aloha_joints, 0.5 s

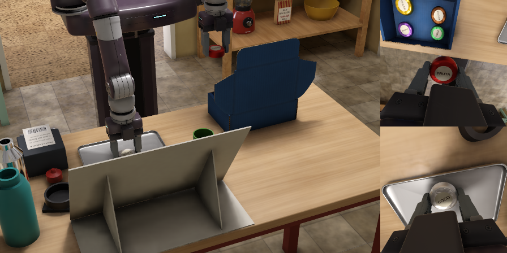R joints -5 61 24 72 0 23 5, 499 -150 28, 0 0 -100, 1 -100 0, 55. L joints 1 5 33 122 0 19 -1, 327 193 221, 1 0 -100, 0 -100 0, 55. Torso joints 785. Base. Camera 1807 -417 963, -79 28 -54, 34 94 -2
[0.015, 0.094, 0.577, 2.132, 0.006, 0.331, -0.021, 0.58, -0.089, 1.062, 0.414, 1.256, -0.001, 0.410, 0.080, 0.58, 0.785, 0.000, 0.000, 0.000]

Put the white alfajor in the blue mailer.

[0.015, 0.093, 0.577, 2.132, 0.006, 0.331, -0.021, 0.56, -0.088, 0.828, 0.409, 1.409, -0.001, 0.495, 0.079, 0.56, 0.785, 0.000, 0.000, 0.000]
